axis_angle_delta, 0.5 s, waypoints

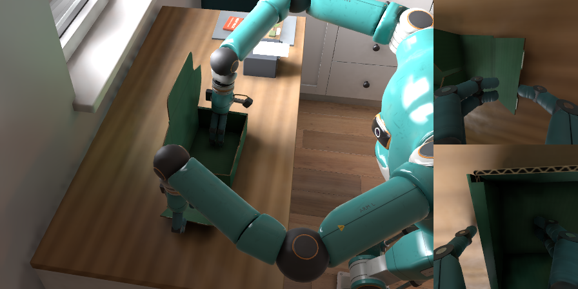R 569 -88 20, 4 0 -100, 5 100 0, 99, tips 0 -59 146, 12 56 147, -12 58 147. L 597 246 50, -2 -22 -98, 6 97 -22, 28, tips 0 27 129, 12 -18 129, -12 -18 129. Base. Camera 403 896 951, 13 -70 -71, -99 -17 -1

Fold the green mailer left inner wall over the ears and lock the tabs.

right position: 0.0 0.0 -1.6; rotation: -0.94 -0.10 -0.32 3.5; gripper: 10.8; thumb: 0.0 0.0 0.0; index: 0.0 1.9 -0.3; middle: 0.0 0.0 0.0
left position: -0.2 -4.6 0.4; rotation: 1.00 0.03 -0.04 1.5; gripper: 1.8; thumb: 0.0 -0.8 -0.1; index: 0.0 0.2 0.0; middle: 0.0 0.2 0.0
base: 0.1 0.1 0.0
